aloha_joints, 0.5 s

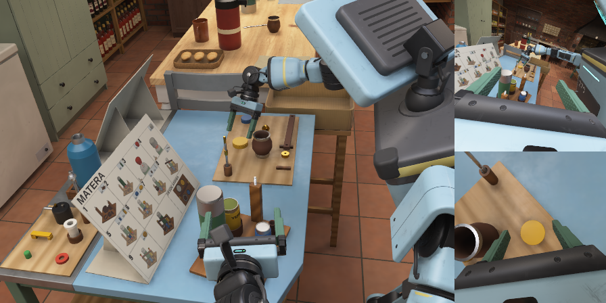R joints 102 52 -94 41 -53 71 -85, 614 -484 67, 22 47 -86, 90 -44 -1, 85. L joints 42 51 18 117 -49 75 -36, 406 281 384, 21 -98 -7, -98 -21 5, 110. Torso joints 431. Base. Camera 254 812 909, 25 -78 -57, -96 -25 -8
[0.732, 0.896, 0.308, 2.043, -0.861, 1.300, -0.627, 1.00, 1.784, 0.901, -1.634, 0.711, -0.926, 1.240, -1.475, 0.77, 0.431, 0.000, 0.000, 0.000]

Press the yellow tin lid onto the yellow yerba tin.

[0.731, 0.896, 0.308, 2.043, -0.861, 1.301, -0.628, 1.00, 1.701, 0.833, -1.610, 0.586, -0.903, 1.230, -1.567, 0.77, 0.431, 0.000, 0.000, 0.000]
